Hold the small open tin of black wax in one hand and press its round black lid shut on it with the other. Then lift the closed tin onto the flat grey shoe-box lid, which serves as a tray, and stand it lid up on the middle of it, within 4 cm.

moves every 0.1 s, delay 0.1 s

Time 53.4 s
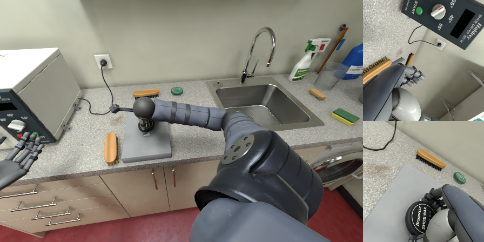C545 R461629376487599504495495600073t515504625i521591626m504593625r488588622l473590609e549597346 L390582316539436566510432428084t516503624i521404625m503403625r487403622l472403606e399607191

hold
Rt500510500i499496500m500496500r500499500
Rt500501500i500501500m500500501r500500501
Rt500499500i500502500m500502500r500502500l500501499
Rt500498500i500503500m500503500r500503500l500503499
Rt500497500i500503500m500504499r500504500l500504498
Rt500493500i500505500m500504500r500509500l500507497
Ri500503500l500506497
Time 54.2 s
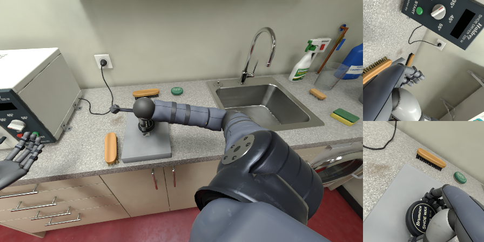C545 R461629376488599504495495600080t515501625i521595626m504597625r488592622l473593608e549597345 L390582316539436566510432428084t516503624i521404625m503403625r487403622l472403606e399607190

Ri500502500
Ri500501499r500502499
hold
R500496500
R500489499i500501500
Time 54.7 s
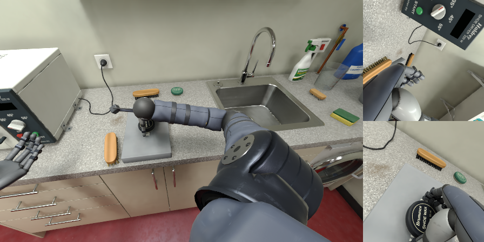C545 R461629376488599504495495600089t515495625i521598625m504599625r488599622l473596607e549597345 L390582316539436566510432428084t516503624i521404625m503403625r487403622l472403606e399607190

R501480499
R502472498502500501500
R504464494505500504500e503488506
R507459490509500507500e509486505
R509459487511500508500e512488503
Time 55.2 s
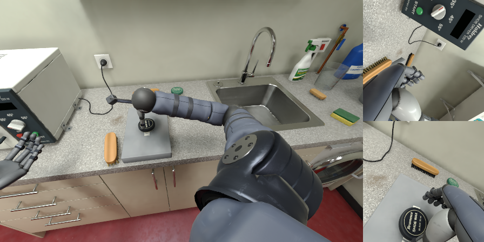C545 R462614374484598509495490599089t515495625i521599625m504599625r488599621l473596607e549594347 L390582316539436566510432428084t516503624i521404625m503403625r487403622l472403606e399607190

R510465485510500507500e512489502
R510474486508500505500
R508483489505500504500
R505490493
R502496497501500501500
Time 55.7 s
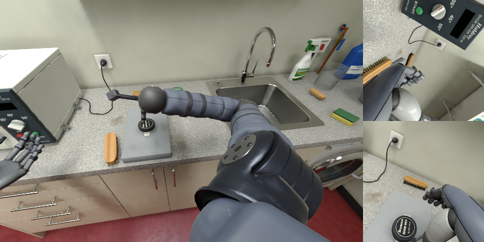C545 R467600368473593524498474597089t515495625i521599625m504599625r488599621l473596607e555588348 L390582316539436566510432428084t516503624i521404625m503403625r487403622l472403606e399607191

hold
hold
hold
hold
hold
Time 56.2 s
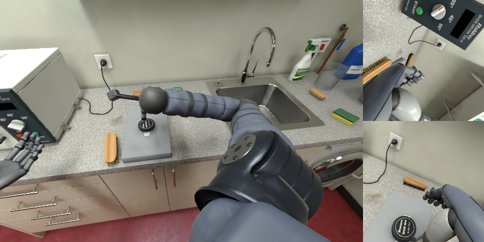C545 R467599367473593525498474596089t515495625i521599625m504599625r488599621l473596607e555588348 L390582316539436566510432428084t516503624i521404625m503403625r487403622l472403606e399607190

hold
hold
hold
hold
hold
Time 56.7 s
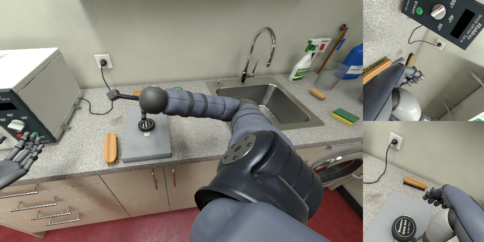C545 R467599367473593525498474597089t515495625i521599625m504599625r488599621l473596607e555588348 L390582316539436566510432428084t516503624i521404625m503403625r487403622l472403606e399607190

done
